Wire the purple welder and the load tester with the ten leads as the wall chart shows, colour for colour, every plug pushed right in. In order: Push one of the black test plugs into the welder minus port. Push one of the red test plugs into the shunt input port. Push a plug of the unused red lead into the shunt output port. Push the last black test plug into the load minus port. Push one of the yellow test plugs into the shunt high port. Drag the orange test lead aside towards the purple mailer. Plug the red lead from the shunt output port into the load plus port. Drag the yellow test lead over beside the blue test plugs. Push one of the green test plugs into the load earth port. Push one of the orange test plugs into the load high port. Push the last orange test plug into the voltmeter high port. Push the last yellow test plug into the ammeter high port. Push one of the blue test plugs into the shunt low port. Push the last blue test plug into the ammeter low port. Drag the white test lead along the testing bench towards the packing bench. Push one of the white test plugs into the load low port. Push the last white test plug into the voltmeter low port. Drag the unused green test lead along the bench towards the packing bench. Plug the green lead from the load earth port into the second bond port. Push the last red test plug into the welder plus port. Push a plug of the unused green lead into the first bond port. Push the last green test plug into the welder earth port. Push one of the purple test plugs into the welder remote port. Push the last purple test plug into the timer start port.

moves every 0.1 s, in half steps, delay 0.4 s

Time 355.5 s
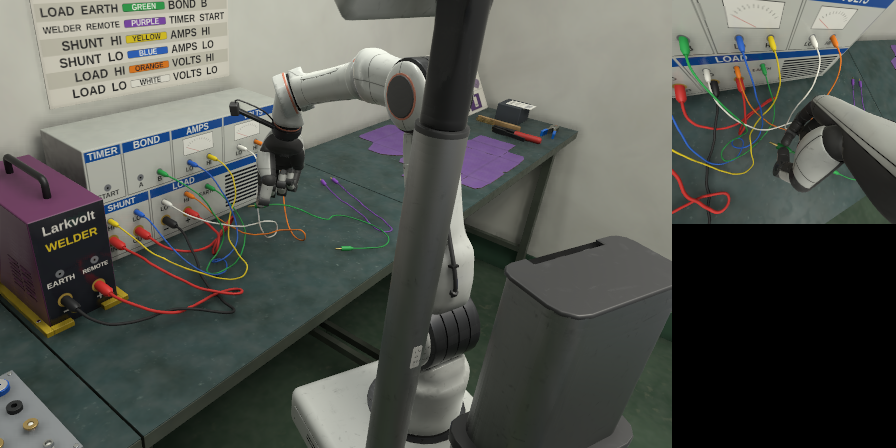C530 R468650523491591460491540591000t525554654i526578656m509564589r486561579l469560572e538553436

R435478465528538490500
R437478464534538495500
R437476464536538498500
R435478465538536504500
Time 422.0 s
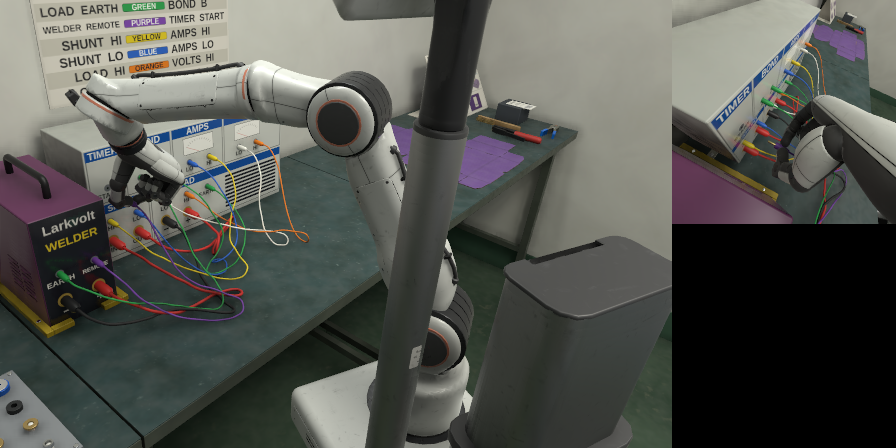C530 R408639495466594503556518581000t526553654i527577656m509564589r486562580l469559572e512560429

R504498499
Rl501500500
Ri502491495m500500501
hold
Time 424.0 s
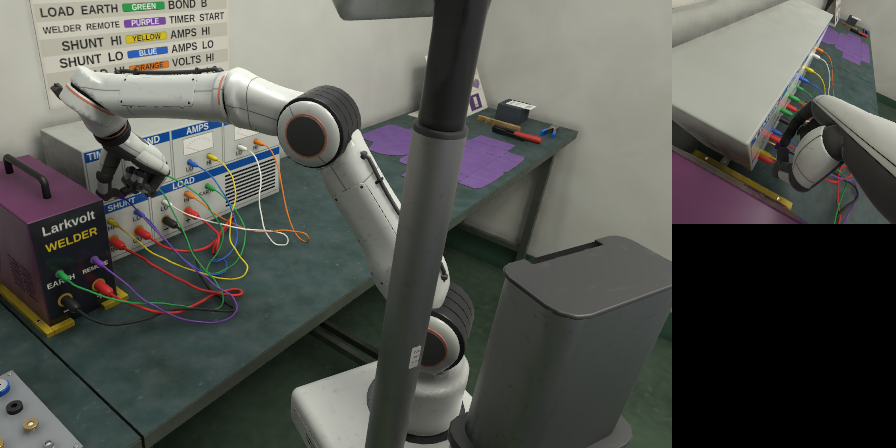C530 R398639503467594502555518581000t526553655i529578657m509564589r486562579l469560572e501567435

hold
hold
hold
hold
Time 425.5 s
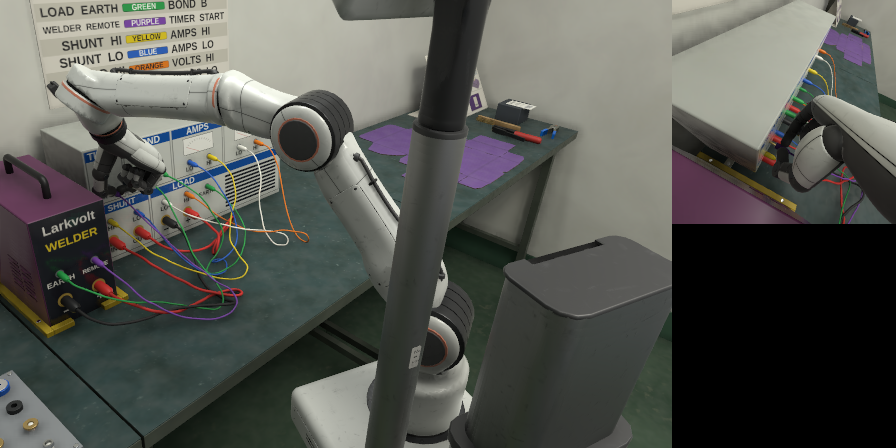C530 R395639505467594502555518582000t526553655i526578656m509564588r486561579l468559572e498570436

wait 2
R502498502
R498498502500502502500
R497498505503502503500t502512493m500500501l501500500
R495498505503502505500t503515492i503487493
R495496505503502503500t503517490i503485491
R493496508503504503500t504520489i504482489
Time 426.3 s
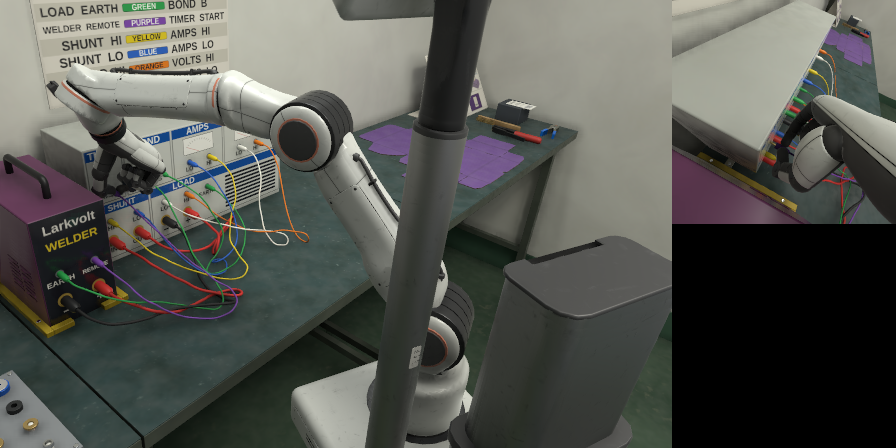C530 R395639505466594502555518582000t526553655i526578656m509564588r486561579l468559572e498570436

R491498506502508502500t504522488i503480488
R493498506500508500500t505524486i505478486
R491498508500508498500
R490498510500506500500
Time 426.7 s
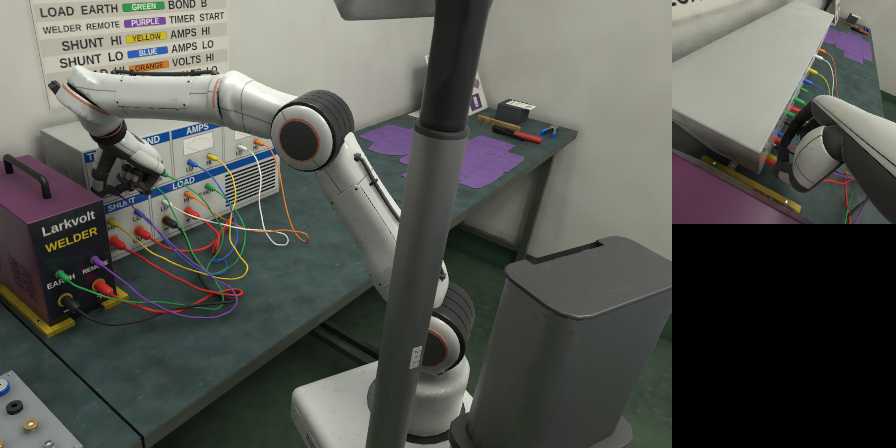C530 R394639506464593504556518581000t525553654i527578657m509564589r486561579l468559572e498570436

R488498513500506500500t504523487i505477485
R488498513500508498500
R488500513500506498500
hold
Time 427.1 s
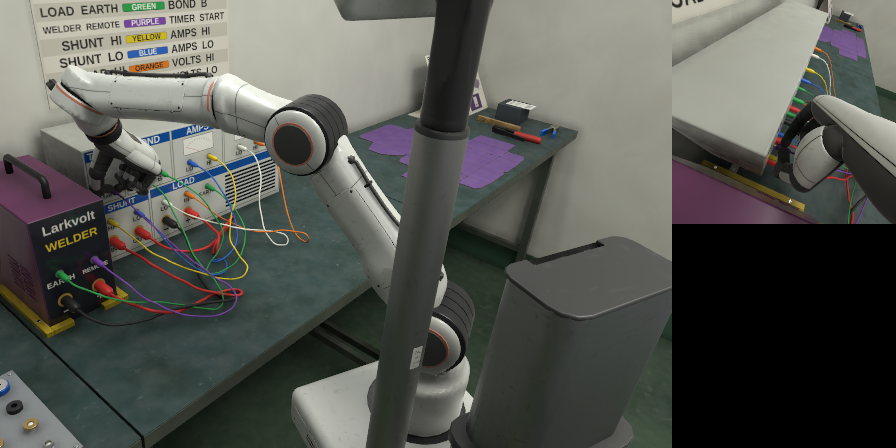C530 R393639507464593507561518577000t524553654i526578657m509564589r486561579l468559572e496572436

hold
hold
R497500507500494502500t505520489i504480487
R501500504502486502500t502509496i502491495
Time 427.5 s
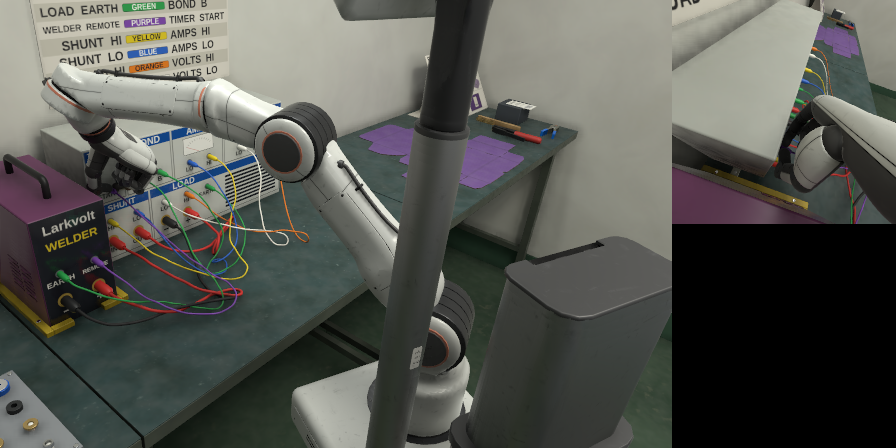C530 R392639508465593508565518574000t522553654i526578657m509564589r486561579l468559572e492575438

R503500503502484502500t500499500i499500500
R502500502500488502500t499499500i499501500
R502500500500492500500t499498500i499502500
R506498499500494500500t500498500i500503500
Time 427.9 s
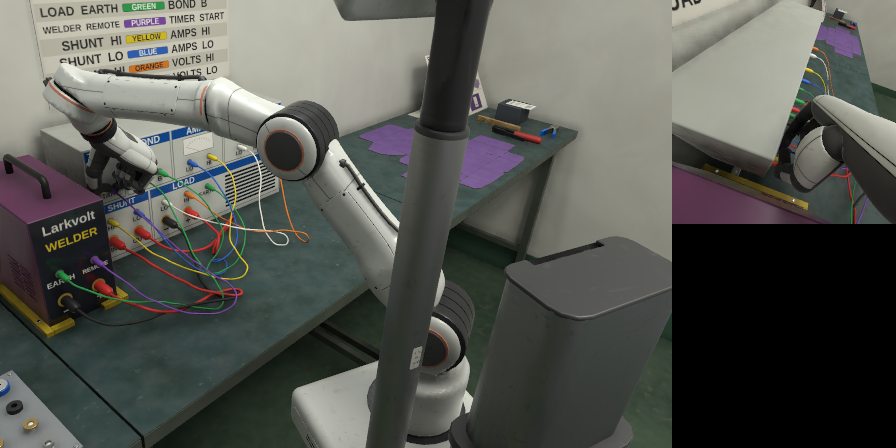C530 R392639508464593508563518576000t523553654i527578657m509564589r486561579l468559572e493574437

R517480494t500496500i499506500m500500501r500500501l500500501
R532460485t501491501i499510500m500499507r500499502l500499502
R554450468500502500500t502493500i499507500m500499508r500497509l501497508
R574452453498504498500t502499500i500501500m499500508r500498506l501498505
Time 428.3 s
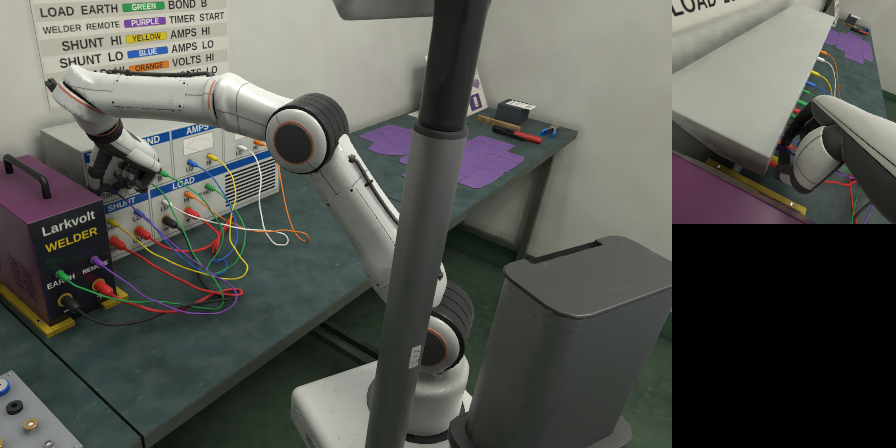C530 R392638508463593506556517581000t522551654i526579657m509564589r486561579l468559572e497571437

R591454446495506497500t501498500i499504500m499500508r500498509l502498508
R598456442495510495500t500492500i499509500m500499507r500499507l501499506
R604460441495512495500t499486503i498515502m500498506
R602460441495512495500t495484512i497516512m500500503r500500503
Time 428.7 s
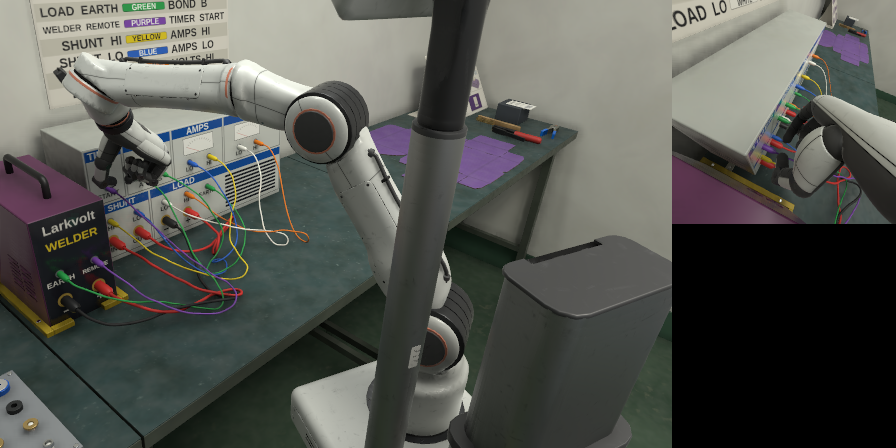C530 R400631503463593505556518581011t523543655i525588657m509563596r486559584l468557577e504565434

R598462444495510495500t497486519i498513520m500500502l501500501
R589466450499506496500t502490517
R577472457t502496509
R560478467502502498500t501499503i500502502
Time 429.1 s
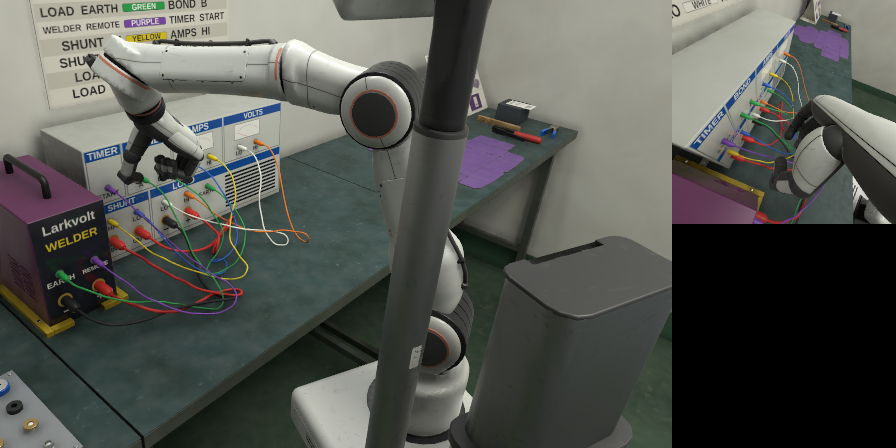C530 R421622491464593505562519576025t523534656i523600658m509562604r486557593l469556584e522555426

R544486476502502498500
R529492483502500498500t500498501
R517496492t499498500
hold
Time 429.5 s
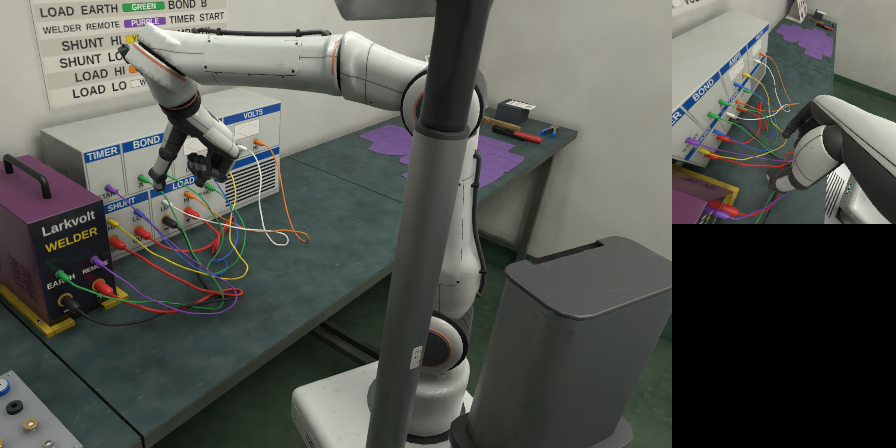C530 R439615481465593507565519574043t523521676i522610677m509562605r486558593l470556584e540551419

Rt499499500
hold
hold
hold
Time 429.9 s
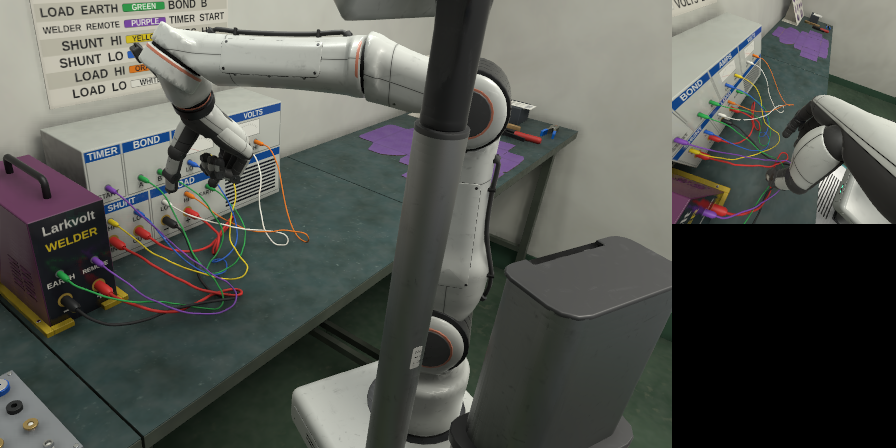C530 R444614478465593508565518574045t522520676i521612678m509562605r486558593l470556584e548550416

hold
hold
hold
hold
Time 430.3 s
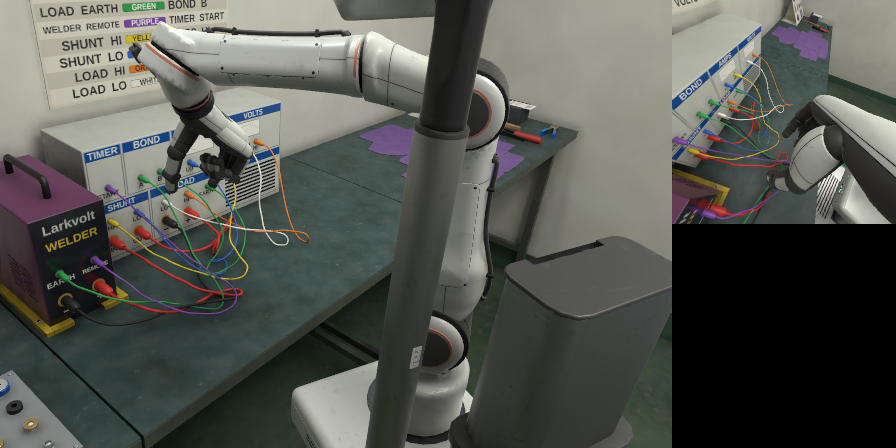C530 R444614478466594508565518574046t521519676i521612678m509562605r486558593l470556584e547550416

hold
hold
hold
hold
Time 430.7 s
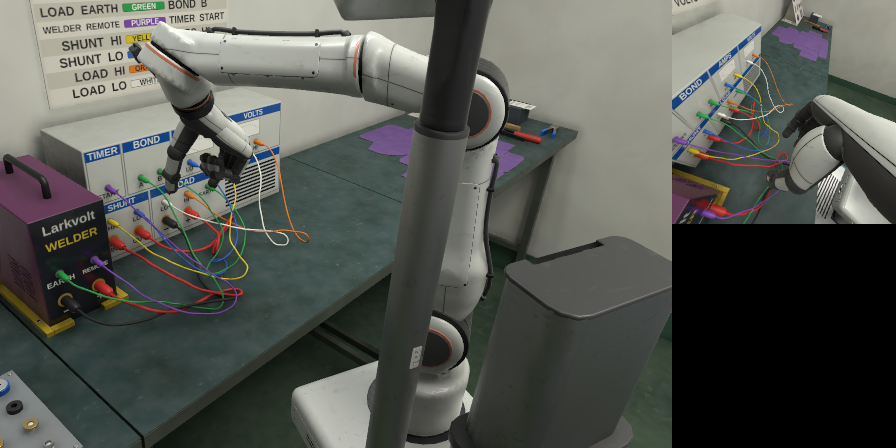C530 R444614478466594508565518574046t521519676i521612678m509562605r486558593l470556584e547550416

hold
hold
hold
hold
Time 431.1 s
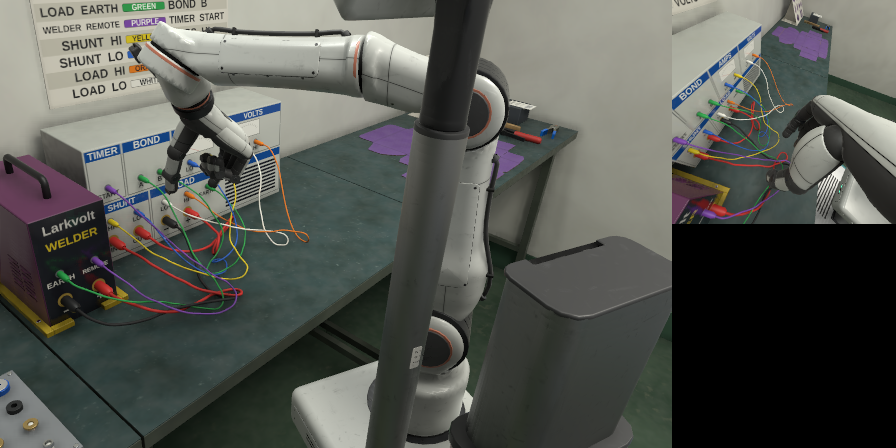C530 R444614478466594508565518574046t521519676i521612678m509562605r486558593l470556584e547550416

done
